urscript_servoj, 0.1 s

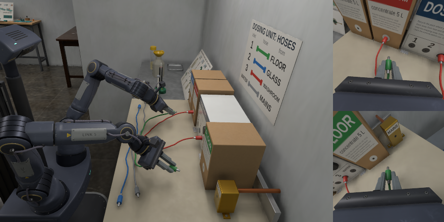R joints -6 12 8 94 -48 37 67, 587 -219 935, 75 -4 -66, -38 -85 -37, 16. L joints 10 27 46 87 -81 66 71, 606 183 937, 71 25 -65, 33 -94 0, 16. Torso joints 271. Base. Camera 528 -839 1537, 5 86 -50, 100 -3 4
servoj([-0.1079, 0.2023, 0.1365, 1.6376, -0.8451, 0.6484, 1.1647]) # right
rq_move(218) # right
servoj([0.1731, 0.4635, 0.8028, 1.5185, -1.4147, 1.1543, 1.2434]) # left
rq_move(218) # left
set_torso([0.271])
set_base([0.000, 0.000, 0.0000])

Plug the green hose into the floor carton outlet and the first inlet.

servoj([0.0163, 0.2330, 0.2113, 1.6284, -0.6329, 0.4911, 0.8802]) # right
rq_move(255) # right
servoj([0.1964, 0.5120, 0.8292, 1.4896, -1.4094, 1.0453, 1.1165]) # left
rq_move(255) # left
set_base([0.000, 0.000, -0.0002])
